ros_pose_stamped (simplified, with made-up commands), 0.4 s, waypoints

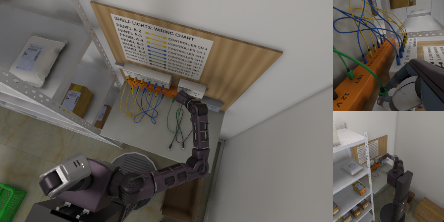R 583 -240 1069, 65 2 -76, 1 100 3, 3, tips 14 29 105, 13 51 106, 6 37 55, -9 36 50, -18 34 45. Base. Camera 170 -274 1977, 31 10 -94, 31 -95 1
pose: {position: {x: 0.5833, y: -0.2396, z: 1.0692}, orientation: {x: 0.012, y: 0.937, z: 0.013, w: 0.348}}
gripper: {position: 0.0026}
thumb: {thumb_x: 0.0138, thumb_y: 0.0287, thumb_z: 0.1048}
index: {index_x: 0.0133, index_y: 0.0509, index_z: 0.1059}
middle: {middle_x: 0.0059, middle_y: 0.0369, middle_z: 0.0550}
ring: {ring_x: -0.0086, ring_y: 0.0356, ring_z: 0.0496}
little: {little_x: -0.0183, little_y: 0.0340, little_z: 0.0451}
base: {forward: 0.0000, left: 0.0000, turn_left: 0.000}

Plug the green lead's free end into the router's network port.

pose: {position: {x: 0.5890, y: -0.2399, z: 1.0695}, orientation: {x: -0.010, y: 0.938, z: 0.021, w: 0.347}}
gripper: {position: 0.0000}
thumb: {thumb_x: 0.0137, thumb_y: 0.0399, thumb_z: 0.1018}
index: {index_x: 0.0144, index_y: 0.0400, index_z: 0.1030}
middle: {middle_x: 0.0059, middle_y: 0.0379, middle_z: 0.0540}
ring: {ring_x: -0.0086, ring_y: 0.0355, ring_z: 0.0486}
little: {little_x: -0.0183, little_y: 0.0350, little_z: 0.0441}
base: {forward: 0.0001, left: 0.0000, turn_left: 0.000}
